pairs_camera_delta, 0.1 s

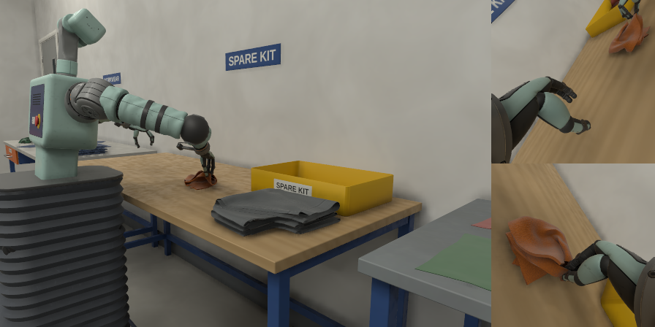R -156 43 1497, 2 98 19, 48 -17 86, 0, tips 13 30 105, 18 43 106, 5 42 105. L -497 -94 1761, 17 96 20, -95 21 -21, 49, tips 13 -9 104, 18 -70 105, 4 -70 105. Base. Camera 349, 0 -99 -16

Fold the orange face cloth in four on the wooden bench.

R: position x=-9 y=-22 z=+6 rotation rx=-0.1 ry=-4.0 rz=-0.6 thumb thumb_x=+5 thumb_y=+36 thumb_z=-19 index index_x=-2 index_y=-22 index_z=-12 middle middle_x=-1 middle_y=-12 middle_z=-7 | L: position x=+0 y=+0 z=+0 grip=+1 thumb thumb_x=+0 thumb_y=+0 thumb_z=+0 index index_x=+0 index_y=+0 index_z=+0 middle middle_x=+0 middle_y=+0 middle_z=+0 | base forward=+0 left=+0 turn_left=+0.0
